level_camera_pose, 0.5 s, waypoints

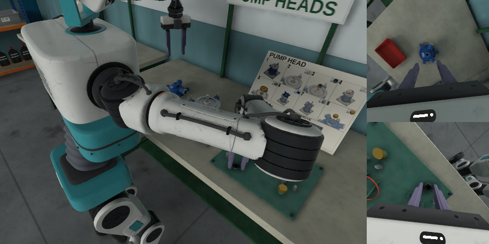R 196 609 515, 0 100 0, -99 0 14, 34. L -32 409 1056, 0 100 0, 96 0 29, 60. Base. Camera 625, 1 63 78, 100 -1 0
R549652379500600500401500514034 L492602514500600500596500529060 B500500500

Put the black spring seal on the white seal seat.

R549653379500600500401500514000
